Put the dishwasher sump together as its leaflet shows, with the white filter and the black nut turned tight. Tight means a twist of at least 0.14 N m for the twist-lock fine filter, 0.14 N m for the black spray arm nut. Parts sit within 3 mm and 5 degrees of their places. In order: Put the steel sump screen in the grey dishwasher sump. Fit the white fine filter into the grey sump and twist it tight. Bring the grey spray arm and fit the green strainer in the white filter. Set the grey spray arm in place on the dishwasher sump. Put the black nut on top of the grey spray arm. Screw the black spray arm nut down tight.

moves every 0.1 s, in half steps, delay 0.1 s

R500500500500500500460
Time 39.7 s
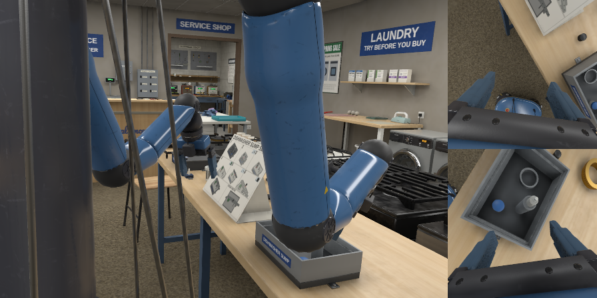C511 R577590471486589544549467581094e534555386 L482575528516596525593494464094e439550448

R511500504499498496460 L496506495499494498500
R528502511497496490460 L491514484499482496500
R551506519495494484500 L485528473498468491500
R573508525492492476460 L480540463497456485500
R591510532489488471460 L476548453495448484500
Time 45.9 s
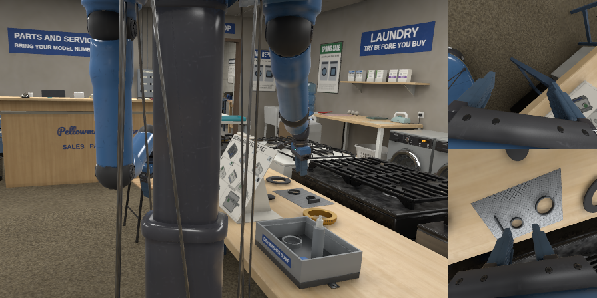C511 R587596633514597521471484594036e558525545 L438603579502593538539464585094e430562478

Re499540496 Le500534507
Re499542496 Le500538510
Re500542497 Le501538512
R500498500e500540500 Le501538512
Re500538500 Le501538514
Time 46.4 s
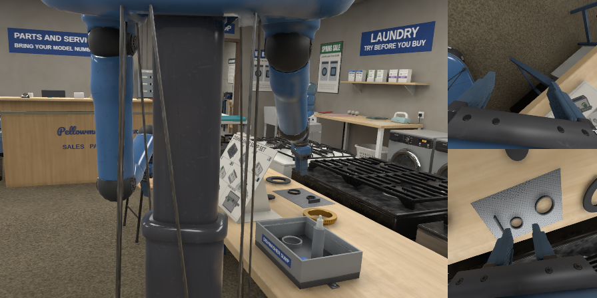C511 R587596633514597521471483594036e558536544 L438603579502592538539464585094e430571480

Re501538502 Le502538516
Re501536502 Le502538516
Re501530502 L500500500e501534514
R500500500e501524502 Le501526512
Re501518502 L500500500e500522510
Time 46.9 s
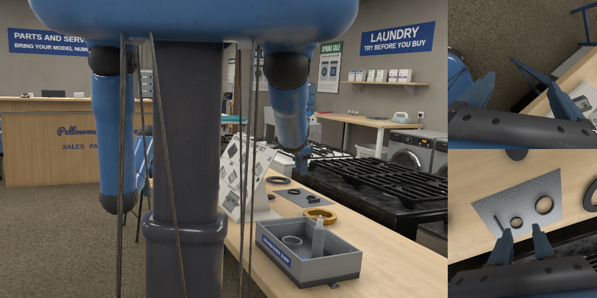C511 R587596633514597521471483594036e558546544 L438603579502592538539464585094e431582484

Le500516507
hold
hold
hold
hold
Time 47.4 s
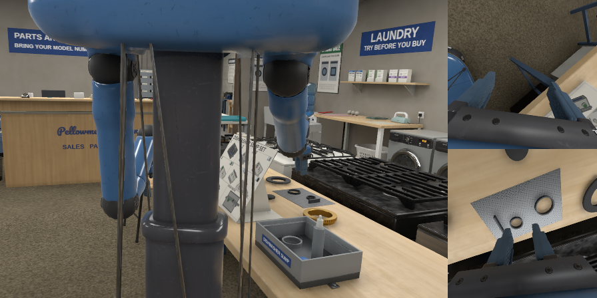C511 R587596633514597521471484594036e558549544 L438603579502592538539464585094e431585486

R510502483499498496500 L482500493500494500492
R520504463497494490500 L461498484499486498500
R528508444493492483500 L438496476496480498500
R534514435492490479500 L417494469496472498500
R527538453491490477500 L405492466497468500500
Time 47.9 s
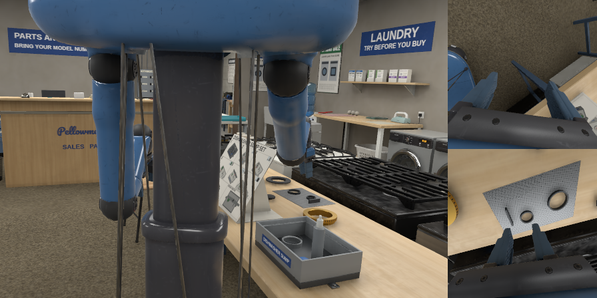C511 R592597624522596518465490593036e557555539 L427602575499593536528465590086e430585484

R516562481490490480500 L401492464497466500500
R509558498493494488500 L398492463497464500500
R508540504498498494500 L397492464497464500500
R507518502 L397490464500464500500
R502504499 L397490462501464502500
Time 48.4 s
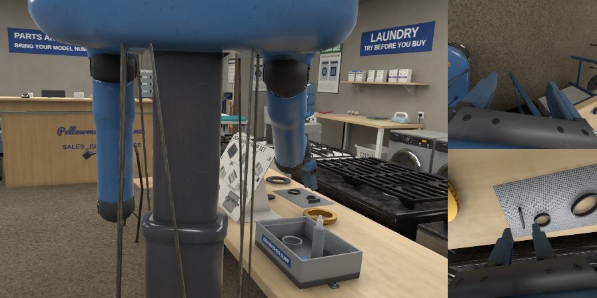C511 R596610620533593515459500591036e555561534 L399600565489594533496467594086e429585481

L397490462501464502500
L397490462501464502500
L395492463501464502500
L397492464502466503500
L405492466504468502500
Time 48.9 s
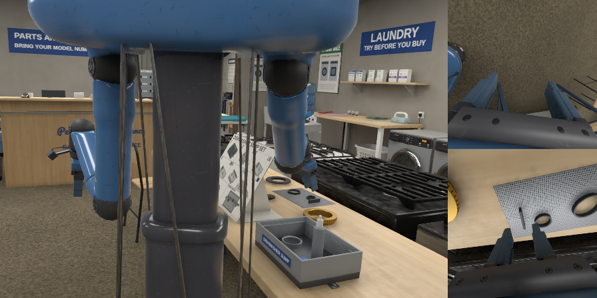C511 R597610620533593515459500591036e555561534 L370597555478593529465465587086e426585484

L416492470504470502500
L436494478502478503500
L457494485501486502500
L480496493
hold
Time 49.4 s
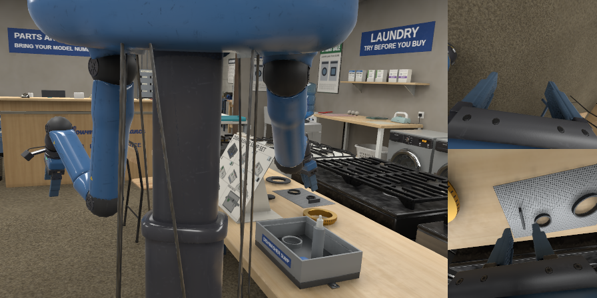C511 R596610620533593515459500591036e555561534 L353596548472592526448462577086e420584488

hold
L500500500
L500500500500498500500
R503508500
R511526504499498498500
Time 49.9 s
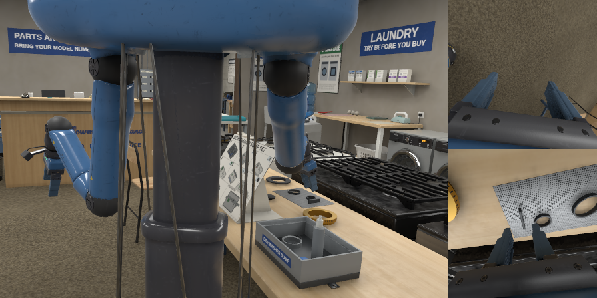C511 R597610620533593515459500591036e555561534 L353596548471592526447463576086e420584488

R516542508
R519552509
R519550509
R515540507
R510524503
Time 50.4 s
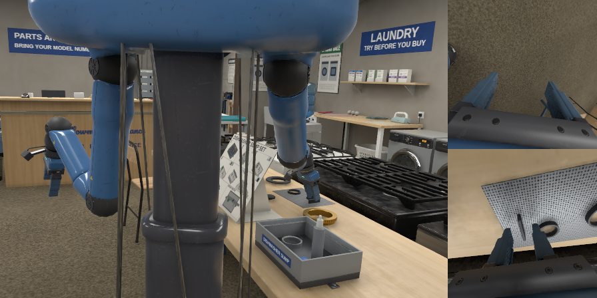C511 R601623622534593515458501591036e558557537 L353596548471592526447463576086e420584488

hold
R500500500
R500500500500500500464
hold
hold
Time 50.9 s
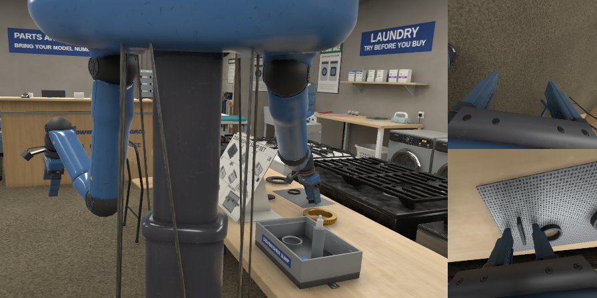C511 R602625622534593515458501591036e558555539 L353596548471592526447463576086e420584488

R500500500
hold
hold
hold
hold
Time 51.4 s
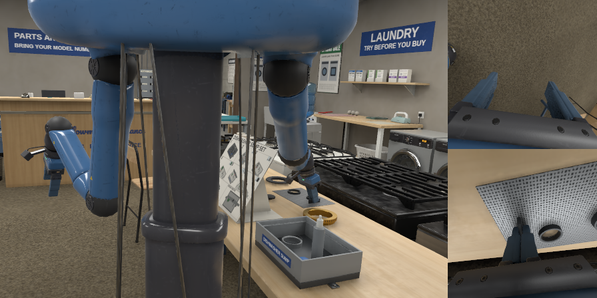C511 R602625623534593515458500591005e558555539 L353596548471592526447463576086e420584488

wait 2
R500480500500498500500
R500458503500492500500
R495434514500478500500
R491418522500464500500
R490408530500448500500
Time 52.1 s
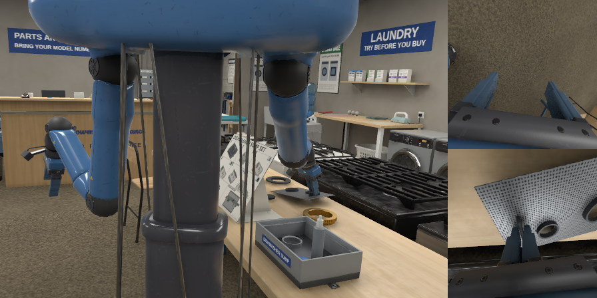C511 R601614625532593519447501585008e558557538 L353596548471592526447463576086e420584488

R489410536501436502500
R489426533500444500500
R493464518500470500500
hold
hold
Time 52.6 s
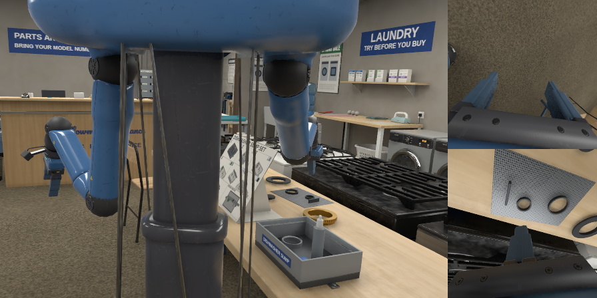C511 R599596632521593530417500556000e561554539 L353596548471592526447463576086e420584488

hold
R500498500500500500536
hold
hold
hold
hold
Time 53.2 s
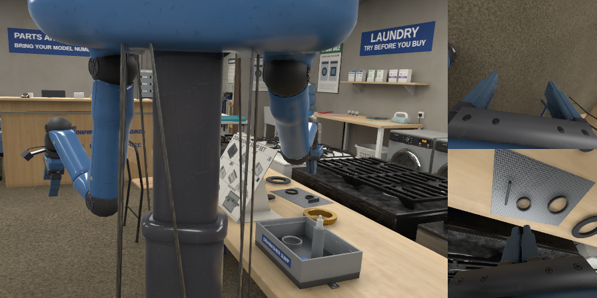C511 R599596632521593530417500556014e561554539 L353596548471592526447463576086e420584488

hold
hold
hold
R499504496500504500500
R499514488500512500500
R496526481498524501500
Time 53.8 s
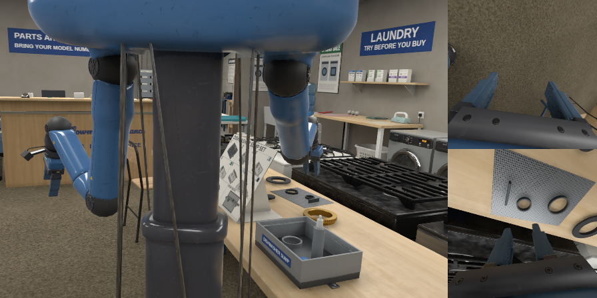C511 R599597631521593530418500557036e560554539 L353596548471592526447463576086e420584488

R495536474498536501500
R495546469500542500500
R496552468502542499500
R501552474502536499500
R505554486500524500500
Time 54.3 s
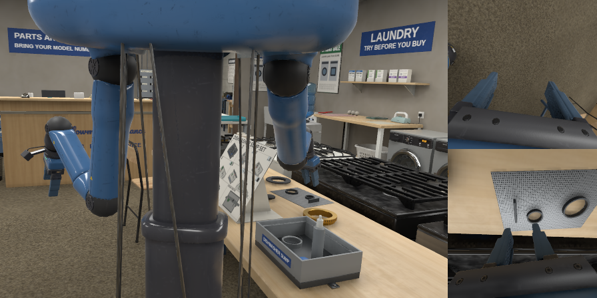C511 R598608624529593522441500581036e557559535 L353596548471592526447463576086e420584488

R510552497500512500500
R514546505
R515540507
R512534506500500500500
R508522504500500500464
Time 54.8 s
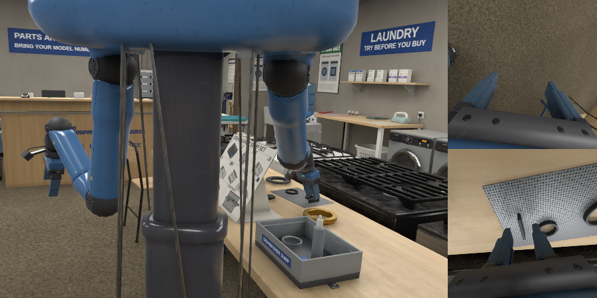C511 R601622623532593518451500587036e558557537 L353596548471592526447463576086e420584488

R505508504
hold
hold
hold
hold
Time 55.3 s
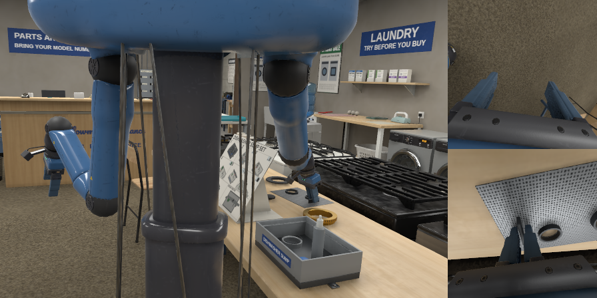C511 R602625624532593518451500587006e559555539 L353596548471592526447463576086e420584488

hold
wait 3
R500482500
R498460501500494500500
R496436511500482500500
R493420518500468500500
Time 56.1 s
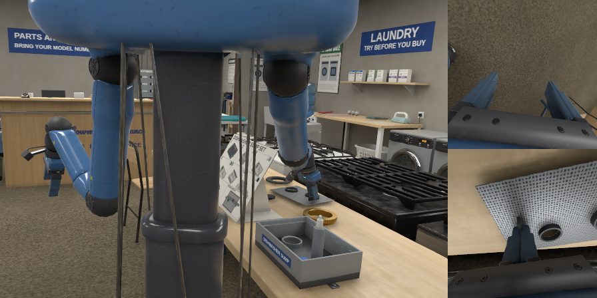C511 R602621624532593518449500586005e559556538 L353596548471592526447463576086e420584488

R490408527503452500500
R488406534503440500500
R488410534500440500500
R490420530500446500500
R492440523500460500500
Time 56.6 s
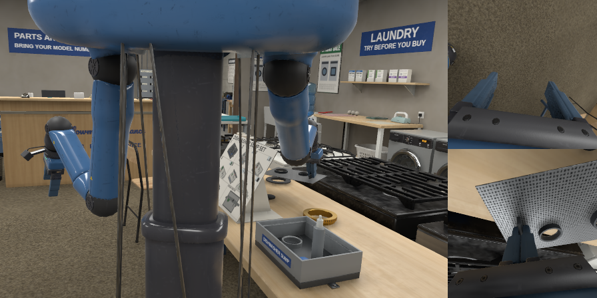C511 R599597632520593531416500554005e561554539 L353596548471592526447462576086e420584488

R493460515500474500500
R495480506501488502500
hold
hold
hold
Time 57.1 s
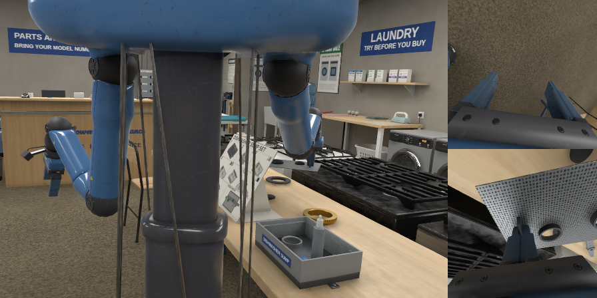C511 R597587636513593535406500534005e563550542 L353596548471592526447463576086e420584488

B500502496
B499505490
B498509483
B498513476
B498517469
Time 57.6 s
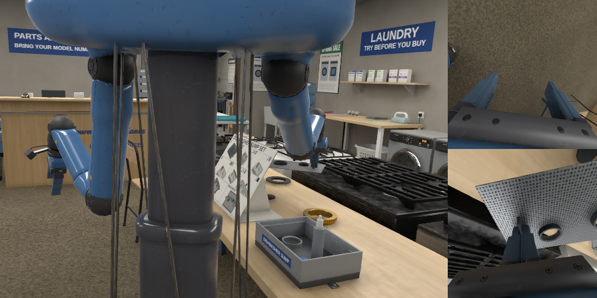C511 R602588631514593534407500538005e563550539 L354596553472592527450462578086e419584489

B497520463
B496523457
B496526451
B496529445
B496531440
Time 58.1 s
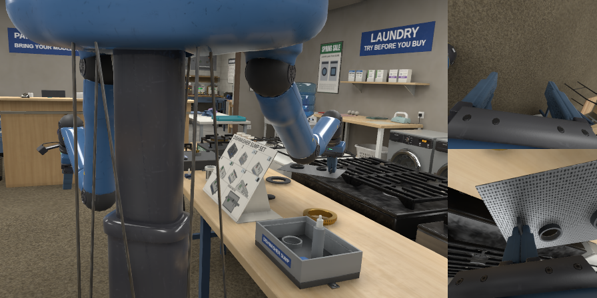C511 R616587608519593531415500553005e563550525 L358596572477592531464462585086e413584498

B496534436
B496536432
B496538428
B495540425
R500498500 B495541423
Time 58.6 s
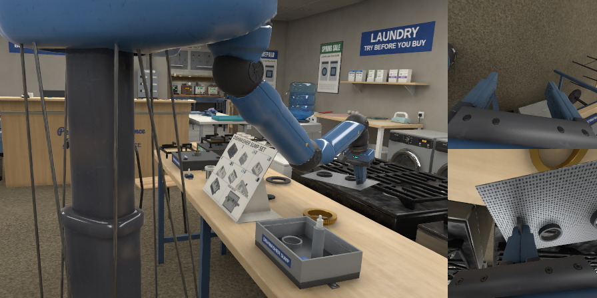C511 R631587568527593525432500573005e559550502 L373596600486592536488463592086e406584514

B495542421
B496543419
B495544418
B495543418
B495543419
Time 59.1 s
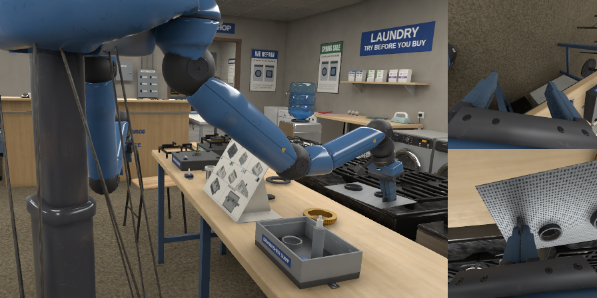C511 R634587517533593516458500591005e545550477 L399596628498592538517463591086e404584536

B496542420
B496541422
B496540424
B495539427
B495537430
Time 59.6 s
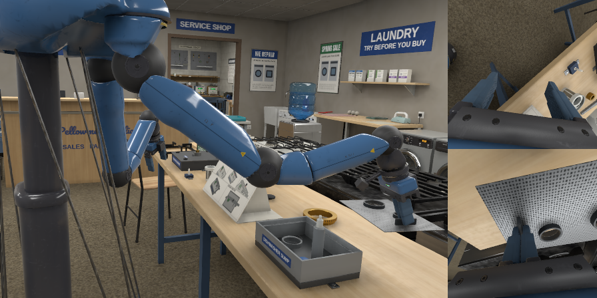C511 R622587469537593505487500599005e525550458 L431596646510592537544463582086e408584556

B495535434
B496532439
B496530444
B497527449
B497524455
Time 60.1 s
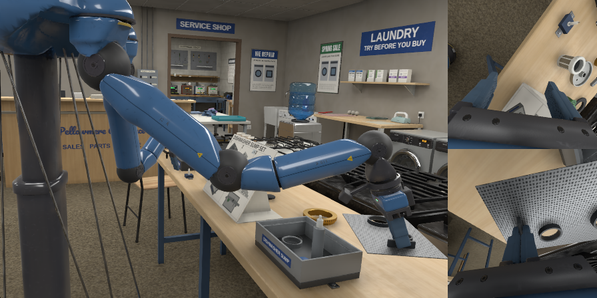C511 R602587435537593496511500599005e505550447 L459596652518592534562463569086e416584572

B497520461
B497517467
B497514474
B498510481
B499506487
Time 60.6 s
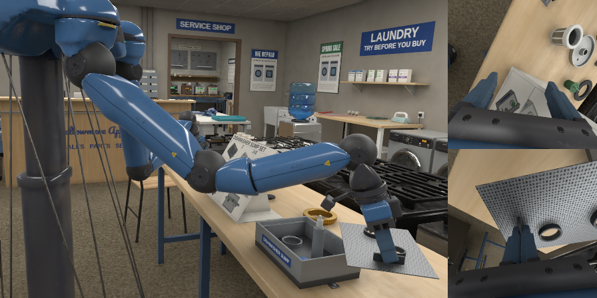C511 R588587419536593491524500597005e492550443 L475596653522592531570463560086e422584579

hold
hold
hold
hold
hold
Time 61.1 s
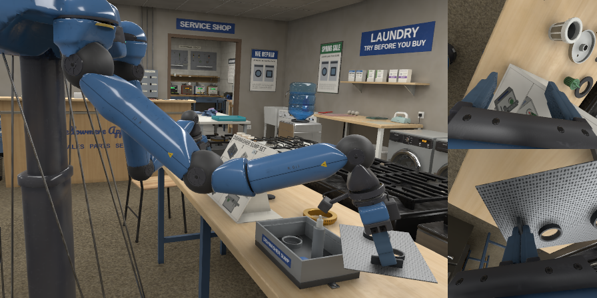C511 R587588416536593490526500597005e490550443 L478596652523592531571463559086e423584580

hold
hold
hold
hold
R496486511500494500500 L492496513497494500500
R490474527502488499500 L485494531494486499500
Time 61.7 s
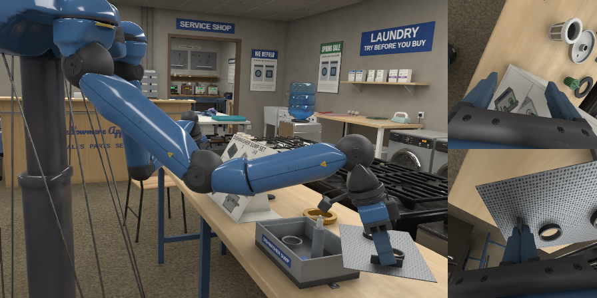C511 R586587417536593490526500597005e490550443 L477596653523592531571463559086e423584580

R485470553502482499500 L486492552489478498500
R479472575500476500500 L489490570484472499500
R475476591500472500500 L499492583480466500500
R474478599503470500500 L507494587477464502500
R473486602503470500500 L516492585478464507500
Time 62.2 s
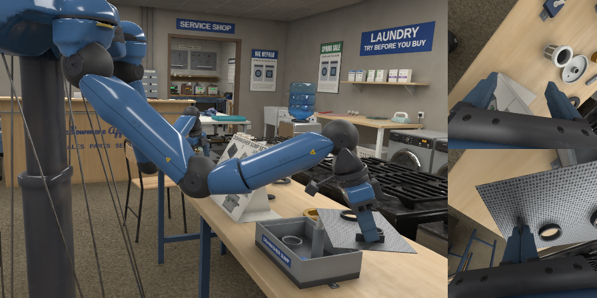C511 R582580432537593497507500600005e487555448 L475594668517596524555471578086e430580596

R472494600501470502500 L519492583480464507500
R472500600500470500500 L523494582480464507500
R472506600502470499500 L522496581482464509500
R473512592503474500500 L520498575484466509500
R475516578503478500500 L516504563488472507500
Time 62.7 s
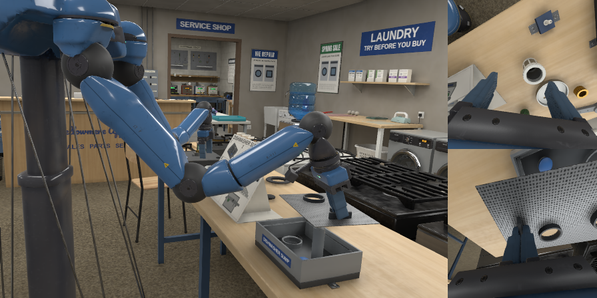C511 R574579461536593508477500597005e482562459 L481592692505600507525492596086e443563622

R482520550501484502500 L512512540492482506500
R492522526501492502500 L507516520497490502500
R497514510502496499500 L504512505
R497504500502498499500 L500504500
hold
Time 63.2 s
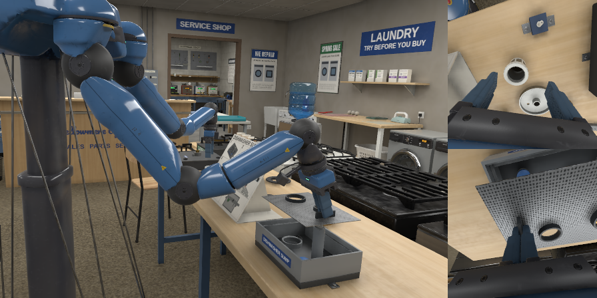C511 R570585474535593513465500594005e478565463 L483595702500600500510500600086e447551632

hold
hold
hold
R500514500
R500532500501500502500
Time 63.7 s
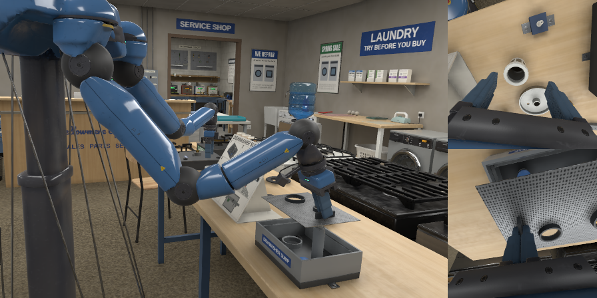C511 R570585473535593514465499594005e478565463 L483596702500600500510500600086e447552632

R500542500
R499544498
R499540498
R500532500
R498536501
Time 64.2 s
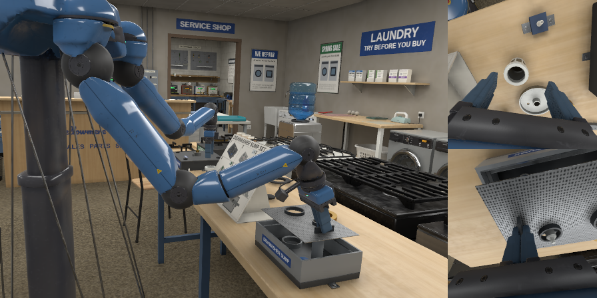C511 R570596473534593514465499594005e475567463 L483595702500600500510500600086e447552632

R498542501
R497538500
R499528498
R500522500
R498516501
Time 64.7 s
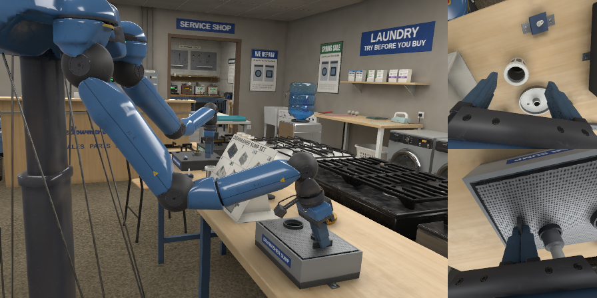C511 R570606473534593514465499594005e472569463 L483595702500600500510500600086e447552632

R498510501
hold
hold
R500498500
hold
hold
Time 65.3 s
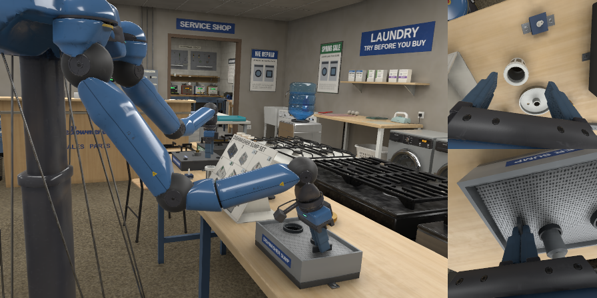C511 R570608473534593514465499594005e472569463 L483595702500600500510500600086e447552632

hold
R500500500500500500514
hold
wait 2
R499500498
hold
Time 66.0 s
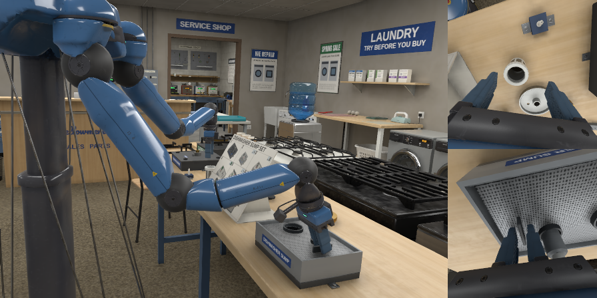C511 R570608473534593514465499594019e472569463 L483595702500600500510500600086e447552632

hold
hold
L504510495
L508524487500500503500
L509536486
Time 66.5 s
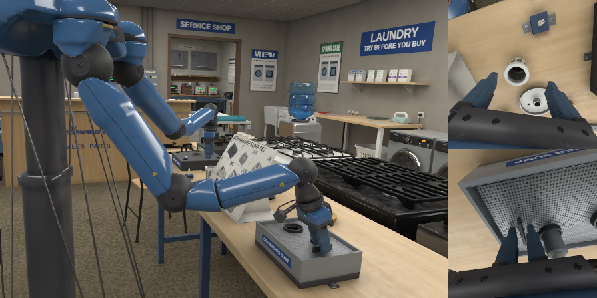C511 R570608473534593514465499594019e472569463 L484597701500600500510500600086e447552631

L509542488
L506544491
L501542494
L500534497
L500526500
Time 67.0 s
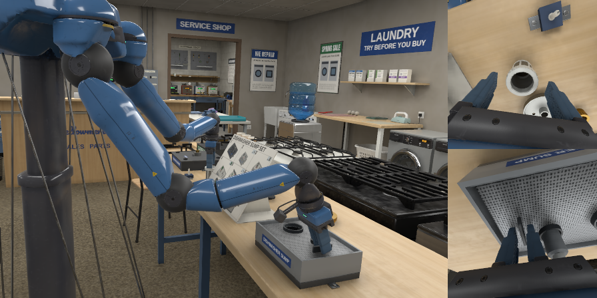C511 R570608473534593514465499594019e472569463 L486609698499600500510500600086e448555629

L500514500
hold
hold
L499498498500500500465
hold
L500500500
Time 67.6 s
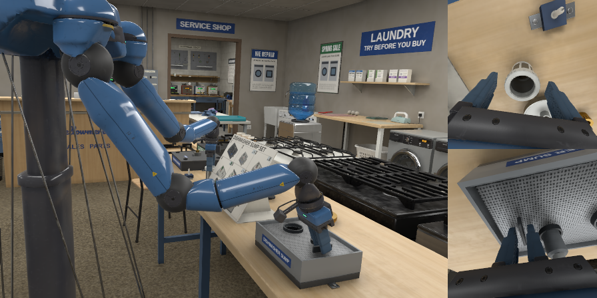C511 R570608473534593514465499594019e472569463 L486612698499600500510500600086e447555628

hold
hold
hold
hold
hold
R499484498 L500480503506500495500
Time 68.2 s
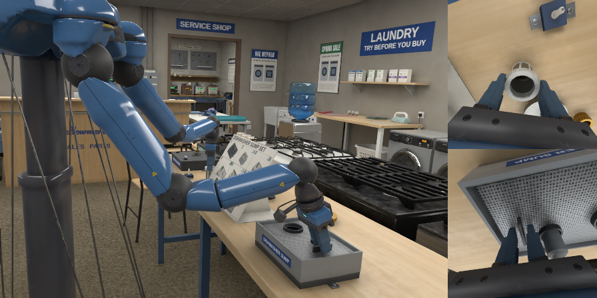C511 R570608473534593514465499594019e472569463 L486612698499600500510500600058e448555628

R496464495 L501458504512498493500
R502446486499502498500 L501438502514496492500
R511436477496506498513 L502420503516494491500
R524428465495508496500 L504406505519490489500
R534426455494508495500 L504396505519488486500
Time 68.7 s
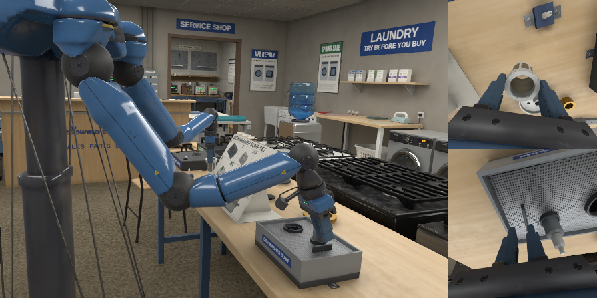C511 R571597470535593512467501594019e474568462 L486598699505599511507489599058e445559625

R539424452495510494500 L505394506524488482500
R540424450494510492500 L506392508527486480500
R539424449492510493500 L507390502526486478500
R539424449492510493500 L510392497523486478500
R536430454494510492500 L523400481516486478500
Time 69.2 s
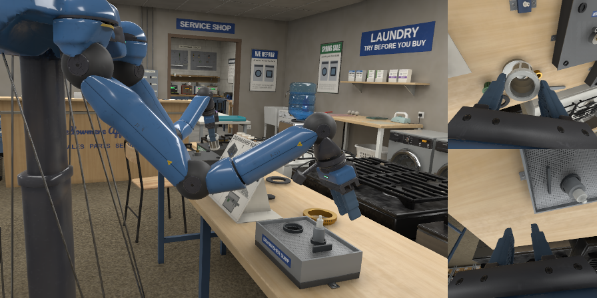C511 R582576457542591503476508597032e485558458 L488568701519591536490466593058e445561623

R530442460495508494500 L535410464508486477500
R525458469496506495500 L550430446502488476500
R516470481498504497500 L561452430497490475500
R508484491 L565474420494490475500
L567488416491492474500
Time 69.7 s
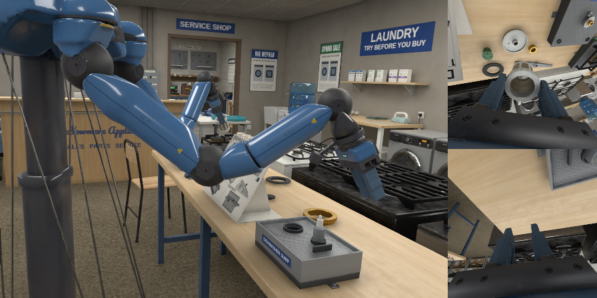C511 R589562447546589496483513598032e493549455 L499547689534582545470464588058e450560621

L569496415489494476500
L567498416489494478500
L567498416486494481500
L569500415483496480500
L567500413484496482500
